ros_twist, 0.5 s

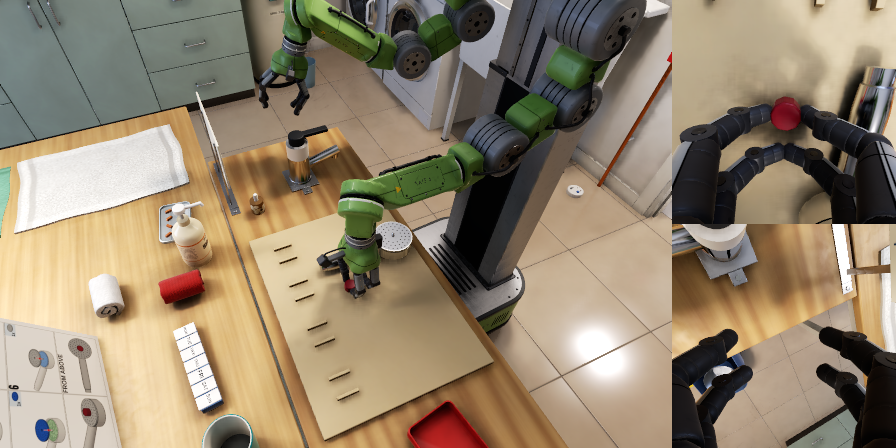R 495 -306 166, 31 -8 -95, 87 -36 32, 68, tips 18 -47 147, 18 38 147, -18 38 147, -18 -38 147. L 536 214 26, 1 0 -100, -3 -100 0, 19, tips 18 18 146, 18 -17 146, -18 -5 142, -18 6 142. Camera 808 674 825, -29 -60 -75, -89 45 -2

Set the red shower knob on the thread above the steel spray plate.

right_twist: {linear: {x: 0.000, y: 0.025, z: 0.052}, angular: {x: 0.07, y: 0.05, z: -0.13}}
right_gripper: {position: 0.069}
right_thumb: {thumb_x: 0.000, thumb_y: 0.005, thumb_z: 0.000}
right_index: {index_x: 0.000, index_y: 0.000, index_z: 0.000}
right_middle: {middle_x: 0.000, middle_y: 0.000, middle_z: 0.000}
right_ring: {ring_x: 0.000, ring_y: 0.000, ring_z: 0.000}
left_twist: {linear: {x: 0.000, y: 0.000, z: 0.000}, angular: {x: 0.00, y: 0.00, z: 0.00}}
left_gripper: {position: 0.004}
left_thumb: {thumb_x: 0.000, thumb_y: 0.000, thumb_z: 0.000}
left_index: {index_x: 0.000, index_y: 0.000, index_z: 0.000}
left_middle: {middle_x: 0.000, middle_y: 0.000, middle_z: 0.000}
left_ring: {ring_x: 0.000, ring_y: 0.000, ring_z: 0.000}
